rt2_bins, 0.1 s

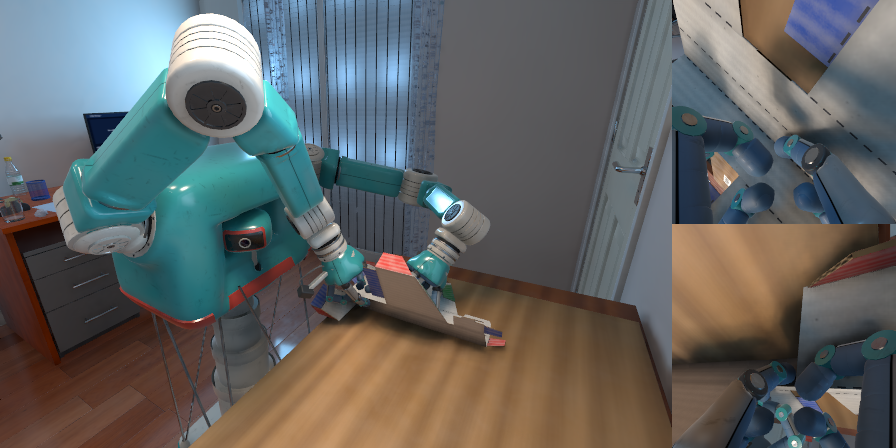R 365 9 841, 38 27 -88, -38 92 11, 3, tips 0 3 122, 19 0 91, 0 19 91, -19 0 91. L 421 51 820, -42 -50 -75, 15 78 -60, 5, tips 0 -1 123, 19 0 91, 0 -19 91, -19 0 91. Base. Camera 615 -522 1220, -48 81 -34, 87 50 -3

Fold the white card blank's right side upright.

0 128 130 127 128 128 128 248 128 128 129 128 128 128 128 128 128 128 128 128 128 128 128 128 128 128 200 128 128 128 128 128 128 128 128 128 128 128 128 128 128 128
